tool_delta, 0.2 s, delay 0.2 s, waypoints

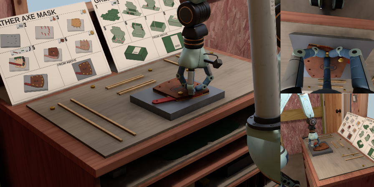R 139 583 1330, 0 100 1, -97 0 -25, 9, tips 0 -13 130, 11 6 131, -11 6 131. Base. Camera 630, -2 40 92, 100 4 0

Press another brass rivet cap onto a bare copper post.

R500500502500500500498t500500500i499500499m501500499 B500500500
